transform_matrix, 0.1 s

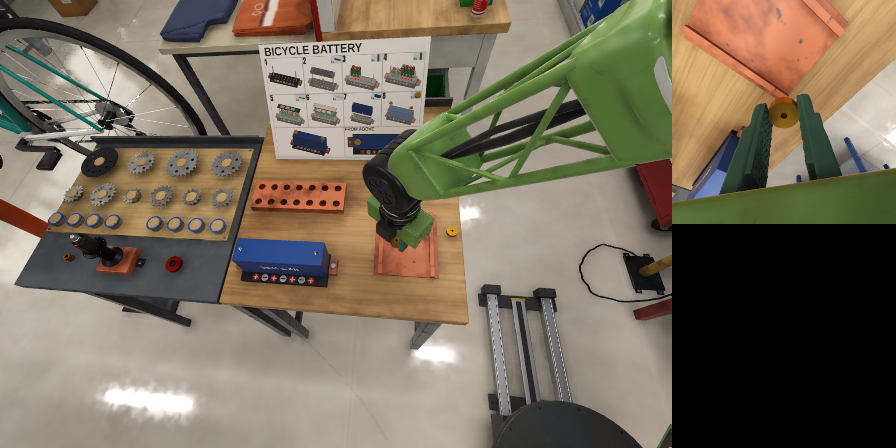R 755 -3 119, -1 0 -100, -100 -3 1, 25. Camera 595 225 727, 41 -25 -88, -69 -71 -12
matrix: 0.027 -1.000 -0.007 0.755 -1.000 -0.027 0.002 -0.003 -0.002 0.007 -1.000 0.119; gripper: 0.025

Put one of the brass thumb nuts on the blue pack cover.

matrix: 0.335 -0.942 0.002 0.784 -0.942 -0.335 0.000 0.028 0.001 -0.001 -1.000 0.126; gripper: 0.017
